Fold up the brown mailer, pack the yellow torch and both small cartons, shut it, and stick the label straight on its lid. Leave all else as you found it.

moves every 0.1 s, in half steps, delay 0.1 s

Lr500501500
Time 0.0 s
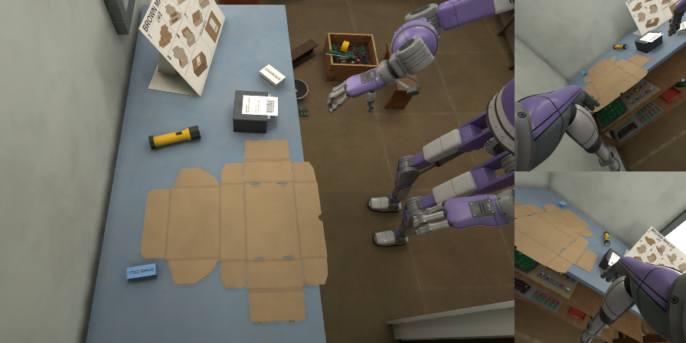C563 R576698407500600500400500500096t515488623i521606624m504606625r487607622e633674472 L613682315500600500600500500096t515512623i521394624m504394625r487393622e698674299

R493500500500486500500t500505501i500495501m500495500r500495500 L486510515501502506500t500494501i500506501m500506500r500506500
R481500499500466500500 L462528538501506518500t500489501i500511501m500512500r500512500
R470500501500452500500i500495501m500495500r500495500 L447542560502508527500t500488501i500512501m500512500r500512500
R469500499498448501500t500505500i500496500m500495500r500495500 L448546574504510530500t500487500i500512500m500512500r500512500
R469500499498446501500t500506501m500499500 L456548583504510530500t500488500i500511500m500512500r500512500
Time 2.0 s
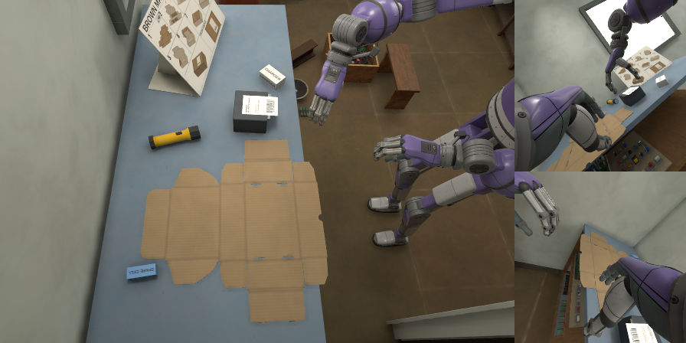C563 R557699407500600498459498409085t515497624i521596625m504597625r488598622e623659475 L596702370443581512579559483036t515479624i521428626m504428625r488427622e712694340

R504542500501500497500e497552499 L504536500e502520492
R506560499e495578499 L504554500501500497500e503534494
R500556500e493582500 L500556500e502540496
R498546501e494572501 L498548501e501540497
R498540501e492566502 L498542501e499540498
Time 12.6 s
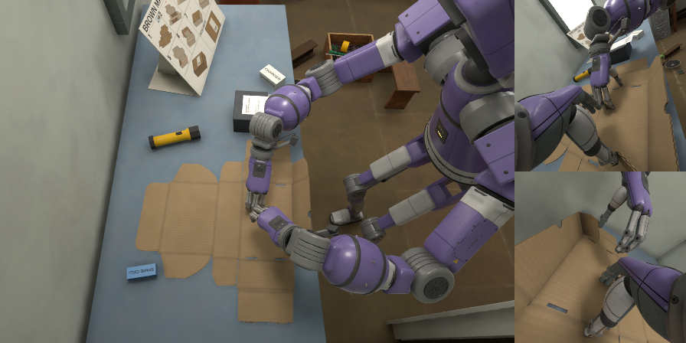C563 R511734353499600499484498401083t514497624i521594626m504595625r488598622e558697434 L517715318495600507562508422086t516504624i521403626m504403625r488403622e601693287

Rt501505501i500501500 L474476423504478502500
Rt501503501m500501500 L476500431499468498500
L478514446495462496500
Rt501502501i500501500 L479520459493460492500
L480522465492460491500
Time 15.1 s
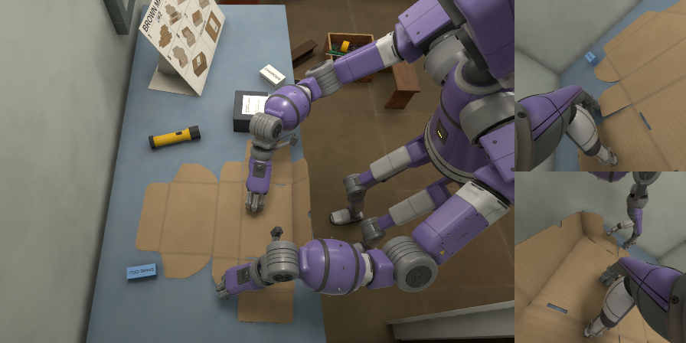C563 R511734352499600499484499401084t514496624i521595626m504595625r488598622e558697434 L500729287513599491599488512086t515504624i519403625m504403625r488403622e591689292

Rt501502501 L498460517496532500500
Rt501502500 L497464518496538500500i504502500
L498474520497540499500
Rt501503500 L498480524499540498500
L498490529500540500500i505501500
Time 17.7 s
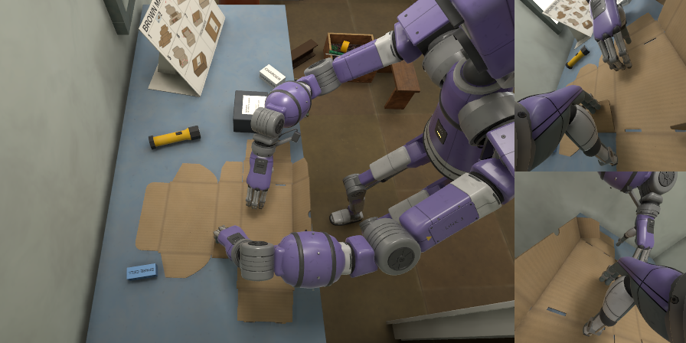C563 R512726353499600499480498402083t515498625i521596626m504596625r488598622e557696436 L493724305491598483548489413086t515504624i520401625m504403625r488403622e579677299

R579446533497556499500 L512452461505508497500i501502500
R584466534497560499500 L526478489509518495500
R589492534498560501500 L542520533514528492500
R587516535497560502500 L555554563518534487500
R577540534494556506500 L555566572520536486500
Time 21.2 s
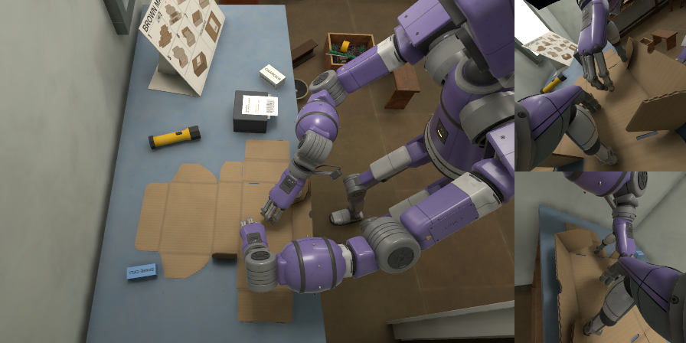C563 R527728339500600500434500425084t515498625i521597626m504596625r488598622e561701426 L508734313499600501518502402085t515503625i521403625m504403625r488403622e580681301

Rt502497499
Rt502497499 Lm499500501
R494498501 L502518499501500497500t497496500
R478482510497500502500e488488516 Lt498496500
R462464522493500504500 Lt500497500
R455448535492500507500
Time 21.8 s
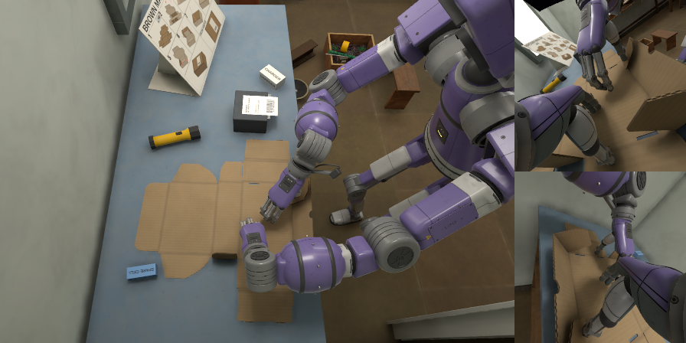C563 R526726339499600500434499425086t516496624i521597626m504596625r488598622e560700427 L508734313499600502517502402084t511502624i521403625m504403625r488403622e579681301

R459442542492500507500t499500500 Lt502498500
R463438556491502508500t499501500 Lt502497501
R468446569491506508500t498501500 Lt503498501
R472468576494518506500 Lt504498501
R476494571499528498500
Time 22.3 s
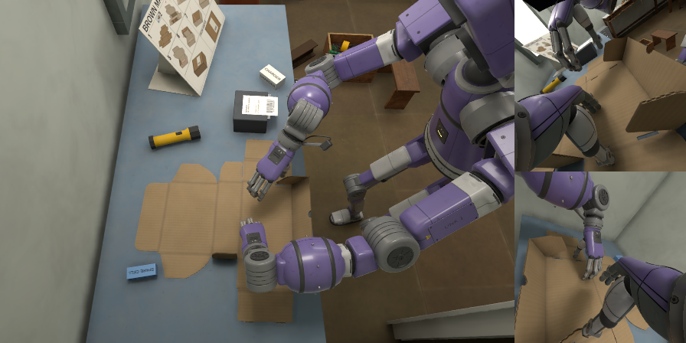C563 R516712352492599492433489427086t516496624i521597626m504596625r488598622e557696439 L508734313499600502517502401084t512502624i521403625m504404626r488403622e579680301

R479512556503536494500 Lt505498501
R481520543507538492500 Lm498498501
R480522533508538491500 Lt506498501
R479522531508538491500
R480522530508538491500 Lt507498500m498498500
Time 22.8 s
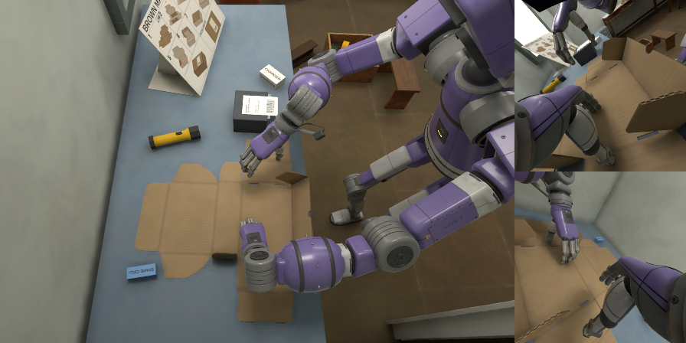C563 R511713367495600496414494450086t515496624i521597626m504596625r488598622e560697445 L508734314499600502517502401084t512502624i521403625m504404626r488403622e579680301

R481522532508538491500
R481524532508540491500e496498489 Lt508499500
R480522533508538491500 Lt508499501
R479522531508538491500 Lt509499501
R479522531507538492500
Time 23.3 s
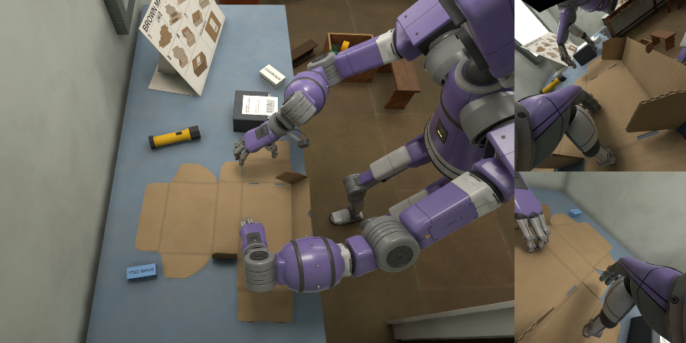C563 R507719375503600503402504482086t515496624i521597626m504596625r488598622e559698442 L507734313499600502516502401085t514503624i521403625m504403625r488403622e579680301

R480524530507538492500
R482530529507536492500
R485544522505528493500 Lm499499501
R489554513504518495500
R494546501 Lt503498501
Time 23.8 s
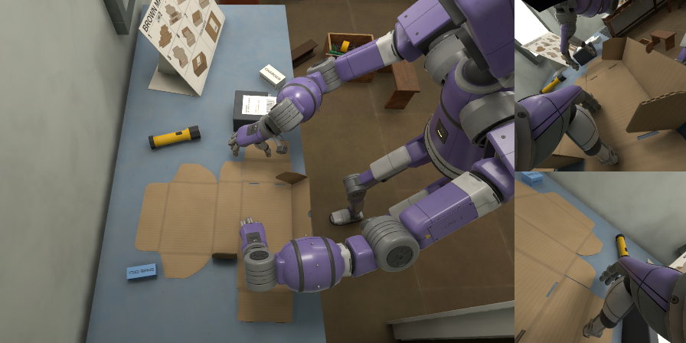C563 R503728383513599506402512515086t515496624i521597626m504596625r488598622e560699438 L508734314499600501517502401086t518504624i521403625m504403625r488403622e579680301

R498528492
R499512482 Lt502498501
R499504478 Lt501498500m500499500
R499498482
R499492491502500499500 Lt500498500
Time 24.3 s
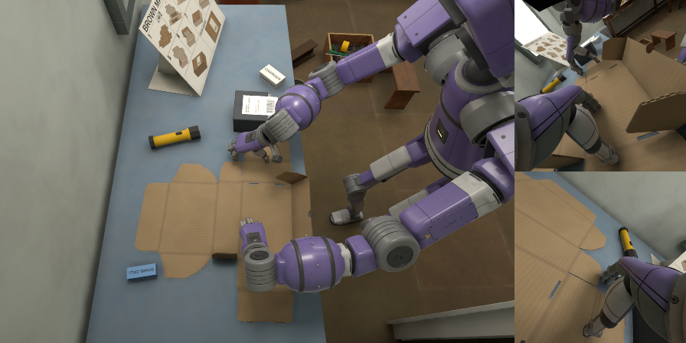C563 R503733381514599506402512517086t515496624i520597626m504596625r488598622e561700435 L508734314499600502517502401086t518503625i521403625m504403625r488403622e579680301

R499478494502498499500 Lt499497500
R499466491504494500500i502500499 Lm500499501
R499458487504482500500 Lt498497500
R498458485504470500500i503499499 Lt498497501
R497462483504464500500i504499500e481476511 Lt497497501
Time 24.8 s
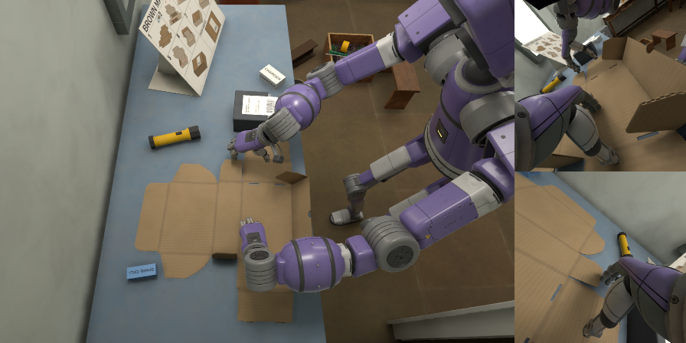C563 R503726380513599510402512514086t515496624i519598625m504596625r488598622e558698433 L508734314499600501517502402086t518504624i521403625m504403625r488403622e579680301

R497470479504462500500i504499501
R497476474503460501500
R497486471502458499500i505500501 Lt496497500
R498494469501458502500 L502518496
R499504466499460503500
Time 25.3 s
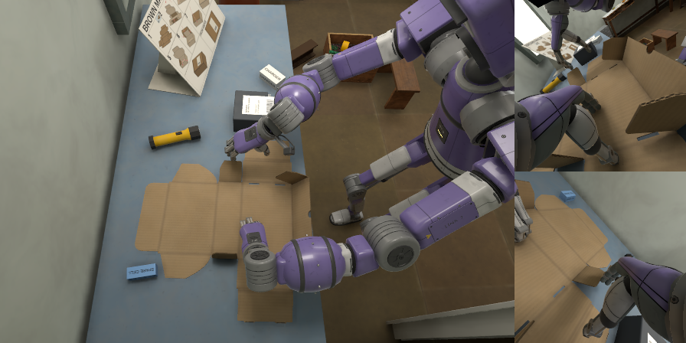C563 R501718376507598517402510484084t515496624i517595625m504596625r488598622e554693435 L508734314499600501518502402086t517504625i521403625m503403625r488403622e579680301

R498510464498458501500i506503500 Lt496496500
R495518464501458497500i507503500
R492528466503460494500i507502500 Lt496497500m501500501
R489534469505462493500i505500501
R488538475505462493500i502496502 Lt495497501m502501501
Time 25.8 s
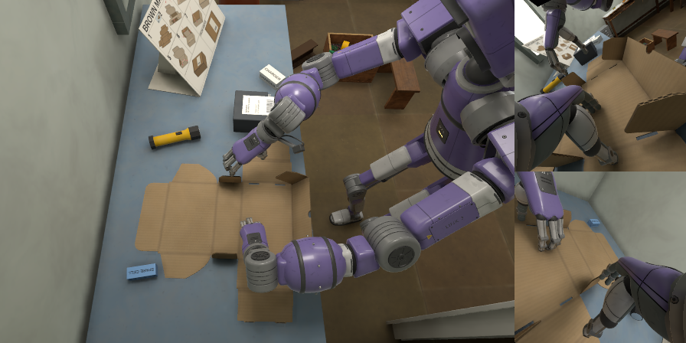C563 R500716367496599516413505451088t515496624i525601624m504596625r488598622e553691435 L508734313499600502518502402085t516503624i521403625m503402625r488403622e579680301

R487538477505462493500i500492502
R486542480504462495500i498489502 Lt494498500
R485542481502462496500i498492501 Lm501501501
R485544486502464496500i498496501 Lm501501500
R485542490502468499500i498498501 Lt494497500
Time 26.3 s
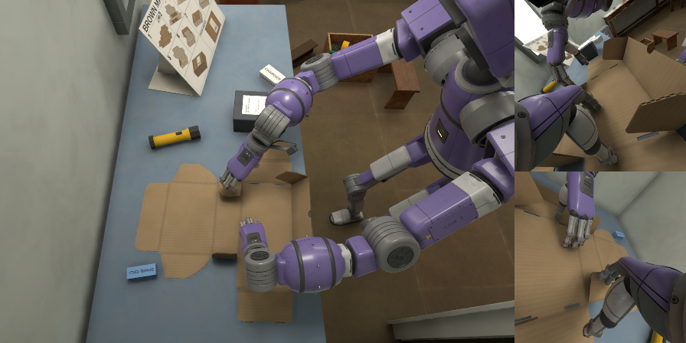C563 R497725361494598517434509425084t515496624i526595626m504596625r488598622e553691433 L508734313499600502518502402085t516503625i521403625m504403626r488403622e579680301

R491528496500480500500i497500500
R497510499500492500500i497501500
R498510501i497504499 Lt497497500m500502501
Ri497504499 Lt498498500
Ri497505499 Lt499498500
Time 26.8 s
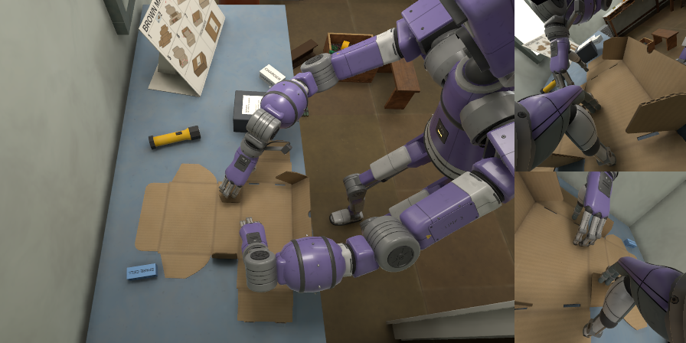C563 R495730360491598516447509416083t515496624i522592627m504596625r488598622e553691433 L508734313499600501518501402085t512503624i521403625m504403625r488403622e579680301

Ri498506499
R498508497i499506499 L507518492t501498501 B500500498
R503508489503500498500i500506498 L512518484501498497500 B500499495
R505508481503498498500i501507498 L518518478501496497500t502498501 B501499491
R507508473502496499500 L522518471501494497500t503498500 B502499488
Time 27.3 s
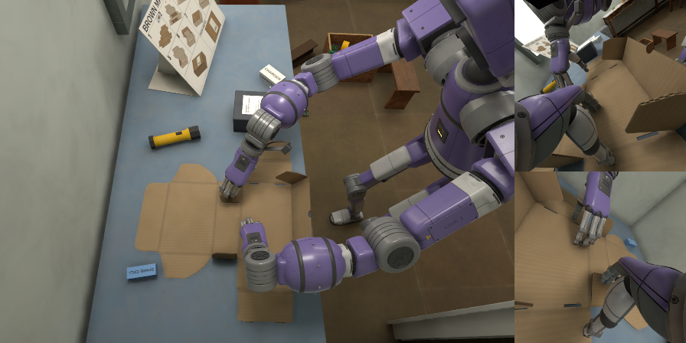C563 R495730360492598516447509416084t515496624i519595625m504596625r488598622e553691433 L508734313499600502518502402085t511503625i521403625m504403625r488403622e579681301

R510506464502494499500 L527518466501494497500 B503499485
R513506458502494499500i501506499 L530518460501492497500t504498500 B503498482
R515506454502492499500 L532518456501492497500t505499500e539518464 B503498480
R517506453502492499500i502507499e495494468 L536518454501492497500t505498501e541516463 B503498478
R518506448502492499500e495492464 L538518450501490497500t506498501m501502500 B503498477
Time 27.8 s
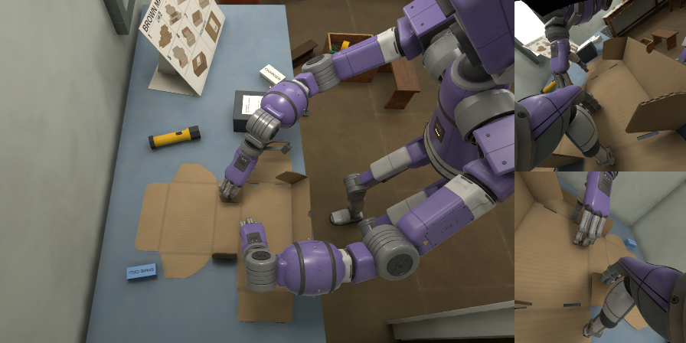C563 R495730360491598516447509415085t515496624i520596625m504596625r488598622e553690432 L508734313499600502518502402086t512503624i521403625m504403625r488403622e580685297

R517506446502492499500i502506500 L538518450501490497500 B503498476
R518508448502492499500 L538518450501490497500t507498501 B503498477
R518508448503492498500 L538518450501490497500 B503498477
R518508451503492498500i502504499 L536518454501490497500t507497501 B503498479
R516508456503492498500 L533518458502490496500t508497501m500502501 B503498480
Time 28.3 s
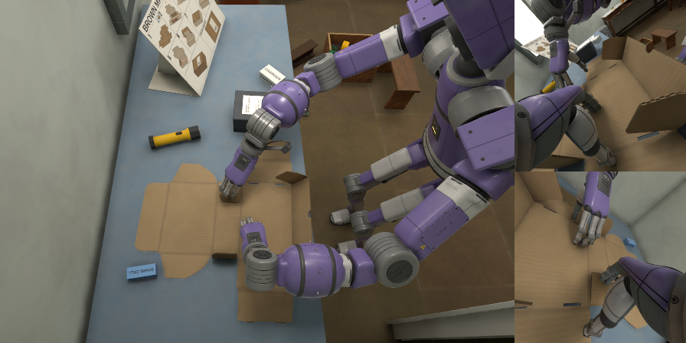C563 R495730360492598516447509416086t515496624i521597626m504596625r488598622e555689432 L507734314498600501517501401086t513504624i521403625m504403625r488403622e581688294

R515508461502494499500 L529518462502492496500 B503498483
R512508468502494499500 L526518469501494497500m500501501 B502498486
R508508474 L520518475501494497500t506496501 B502499489
R505508481503498498500i501502499 L517518481 B501499492
R502508487 Lm500500501 B501500495
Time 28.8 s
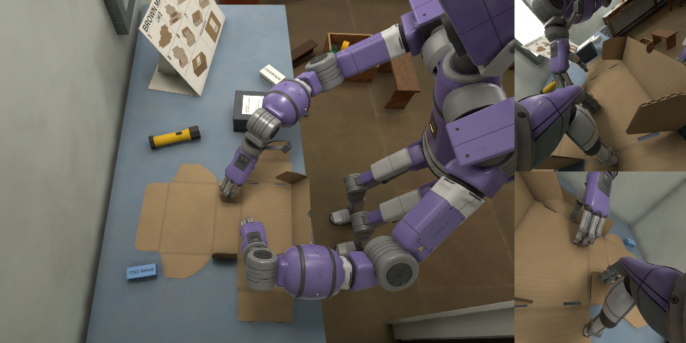C563 R495730361491598516447509416086t515496624i522599625m504596625r488598622e556689432 L507734314498600501517502402086t516504624i521403625m504404625r488403622e581689292

L506518494t504496501
hold
R500508500i500501500 Lt502495501m500499501
hold
Lt501496500
Ri501501500 Lm500499501
Lt500496500
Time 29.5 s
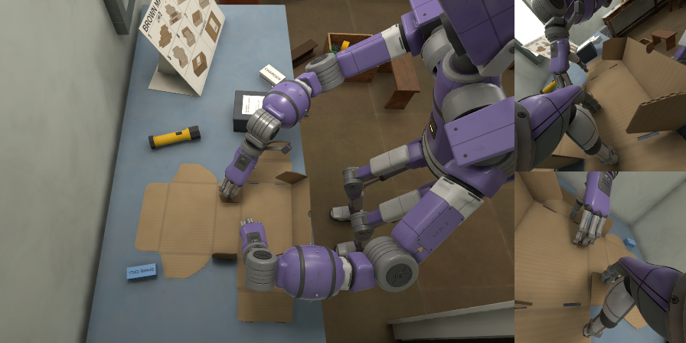C563 R495730360491598516447509416086t515496624i521598625m504596625r488598622e556688431 L508734314499600502517502402085t517503624i521403625m504404625r488403622e581689292

hold
Lt499496501
Ri501500500
R497502499500500500500 L497502499500500500500t499496501
Re490484510 Lm500499500
Ri501500500e479466519 Lt498497500
R500502500e473454520 Lt498498500
Re473452518
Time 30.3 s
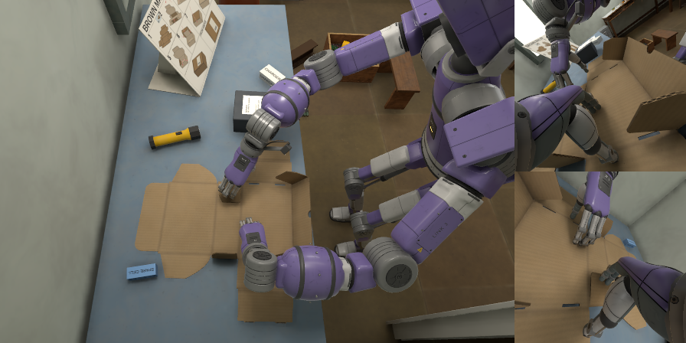C563 R495730360491598516447508416085t515496624i521596625m504596625r488598622e554685433 L507733313499600502517502402084t517501625i521403625m504403626r488403622e581689292

Re476452514 Lt497499500
Re479452512
Re482454508
Lt497500500
hold
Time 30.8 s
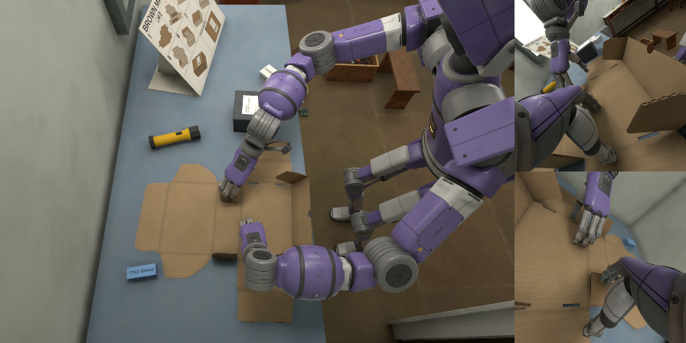C563 R495730360491598516446509416085t515496624i521597625m504596625r488598622e548673437 L507734314499600502517502402084t515501625i521403625m504403626r488403622e581689292

R500502500
Lt498501500
hold
R501494502i500500501 L499506498
R501472509502500499500 L499512498
R500448521i499499500 L501518497
R499438538501500497500 Lt498501499
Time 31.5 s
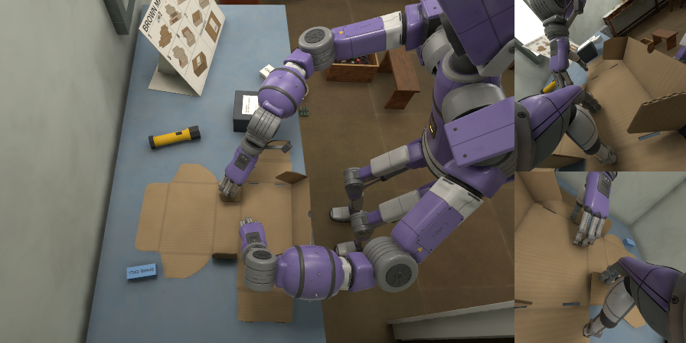C563 R495728361491598516446509416086t515496624i522598626m504596625r488598622e547671438 L507734314499600502518502402084t515502625i521403625m504403626r488403622e581689292

R501440550501502497500e494466554 Lt497501499
R506444554502506499500 L501518497m500501500
R515454549500516500500 Lt497501500
R525478536498526501500 Lt497501500
R534502522497534499500
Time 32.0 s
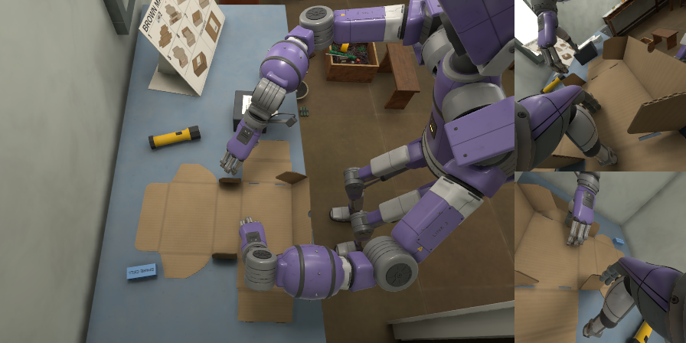C563 R497713373492598517442509419085t515496624i521597625m504596625r488598622e547664451 L507734314498600501518502402085t515503624i521403625m504403625r488403622e581689292

R536514514497538499500 L502518496
R536514514497540502500
R538514513497540502500
R539516515498540501500
R538514513498538501500e504514502
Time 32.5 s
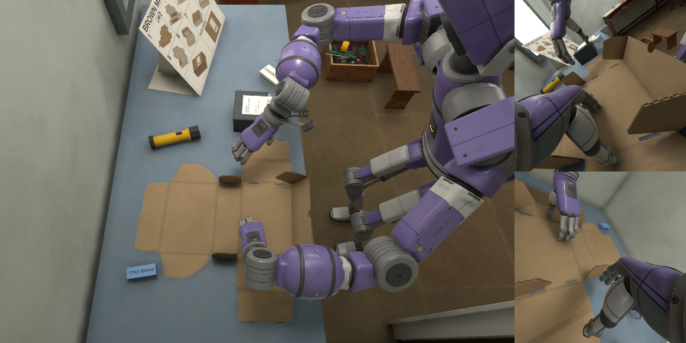C563 R507715378496599515419506442085t515496624i521597625m504596625r488598622e549668457 L507734314498600501518501402085t515503624i521403625m504403625r488403622e581689292

R539516515498540501500e504514500
R539514515498540501500
R538514513496540500500 Lm500500501
R538516513496538500500 Lt497501500
R538514513498538501500
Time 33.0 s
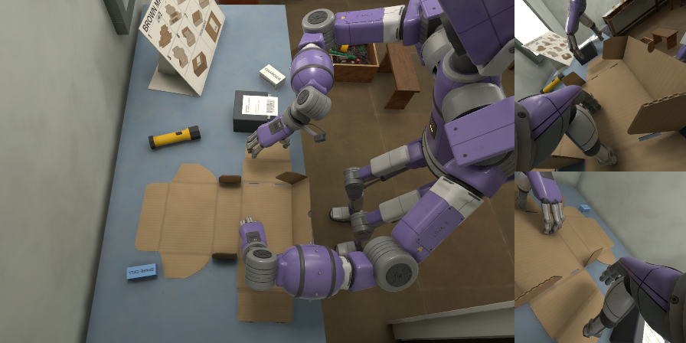C563 R518718382500599513404504474085t515496624i521597625m504596625r488598622e551673457 L507734314498600501518501402085t515503624i521403625m504403625r488403622e581689292

R539514515498540501500
R539514515498538501500
R537516516498540501500e508524486
R535518517497540499500e506518490
R532524523496538498500e502506499
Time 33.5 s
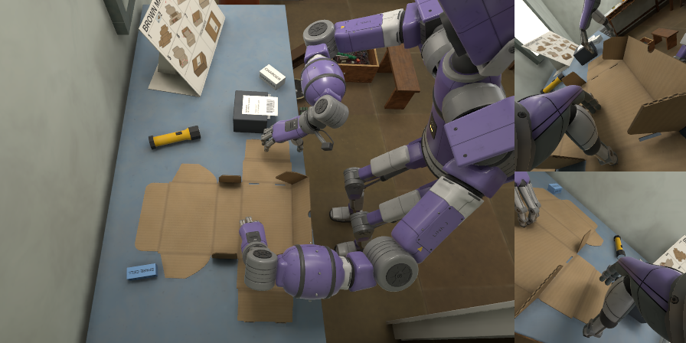C563 R528721386502600510400502508085t515496624i521597625m504596625r488598622e553680454 L507734314498600501518502402085t515503625i521403625m504403625r488403622e581689292

R528530532497538495500e500496507
R515534542498536492500e499486522 Lt496501500m500499501
R506536550496530489500e501480534
R497530555497520490500e501472546
R489520545499510494500e502472543
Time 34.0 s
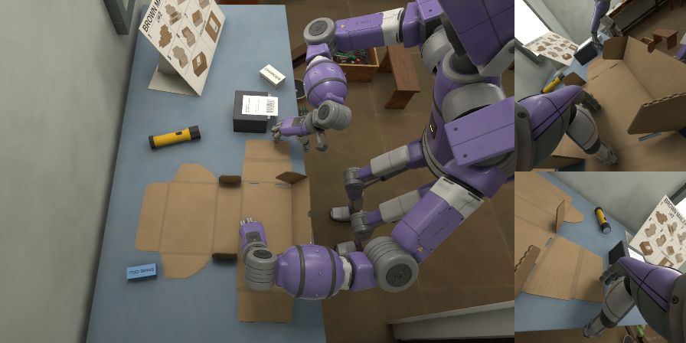C563 R535729395510599504408507540085t515496624i521597625m504596625r488598622e554679458 L507734314498600501518502402085t515503625i521403625m504403625r488403622e581689292

R489518525e502484524 Lt496501499
R491516501e501498502 Lt498501499i500501500m499500500
R495510484e496504486 Lt500496501i500504501m500502500
R496502477 Lt500491501i500506501m500503500
R497498483499500498500i501500500 Lt500493501i500504501
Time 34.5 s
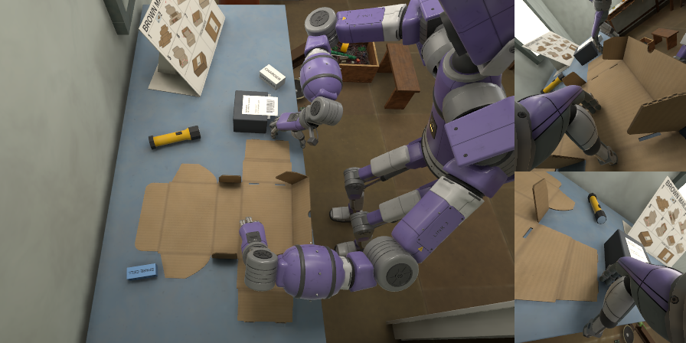C563 R533733400512599503411510544085t515496624i520597625m504596625r488598622e554676462 L507734314498600501518502402084t515503625i521404625m504403625r488403622e581689292

R497494490 Li500501500m500502500
R498490497 Lt500495500
R500486496 Lt500497500i500499500
R499484494501500502500e491486496 Lt500498500m500501500
R498478492499496503500i502499500e487474498 Li500498500
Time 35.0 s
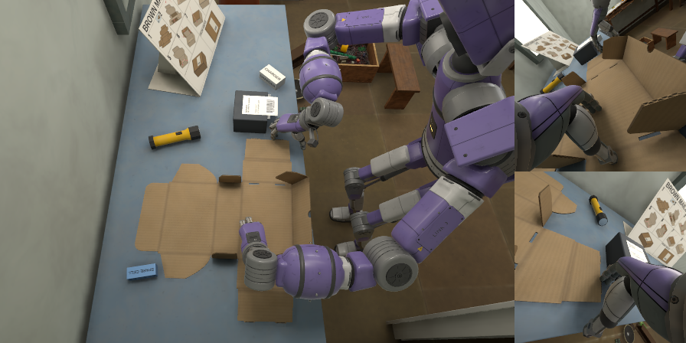C563 R533731398513599502411510544086t515496624i520598625m504596625r488598622e553675461 L507734314498600501518501402082t516502624i521407626m504403625r488403622e581689292

R500464488491490505500e489464513 Lt499499501
R502456487482484508500i503498501e499466531
R501466490473482509500 Lt499500500
R500478496466482506500i504497501 Lt500499500i500498500
R499488503464482505500i501499500 Lt500494500i500501500m500501500
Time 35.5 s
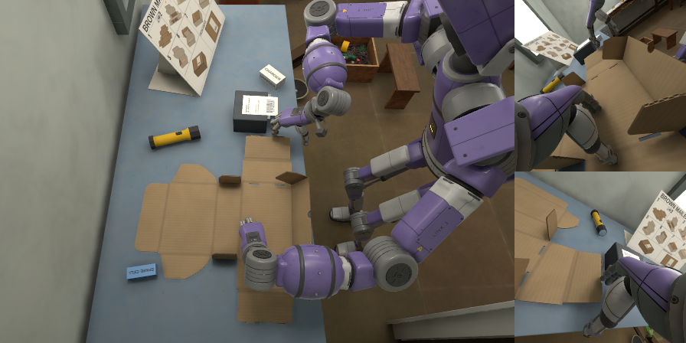C563 R533723396507599493407509535086t515496624i521597625m504596625r488598622e553669465 L507734314498600501518501402083t515503625i521406626m504404625r488403622e581689292

R500490507464482505500i499500499 Lt500495501i500501500
R500490507469478506500 Lt500496501i500500499
R500490507476478507500i499501500 Lt500497501i500499500m500500501
R500494504486486504500 Lt500498500
R498498501
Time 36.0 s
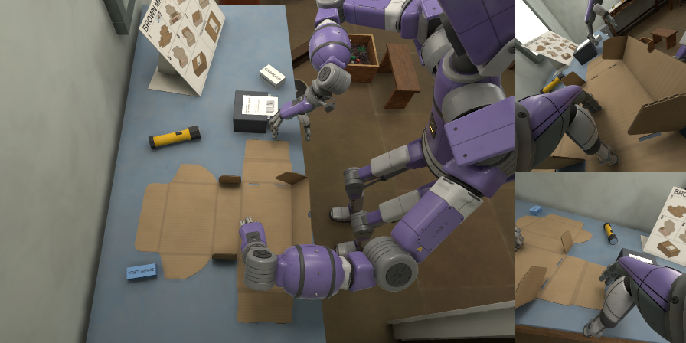C563 R534719396506594467402511515085t515496624i521596625m504596625r488598622e563669484 L507734314498600501518501402083t515503625i521406625m504404625r488403622e581689292

hold
R497502499500500500500
hold
R499502498
R500504507 Lt500499500
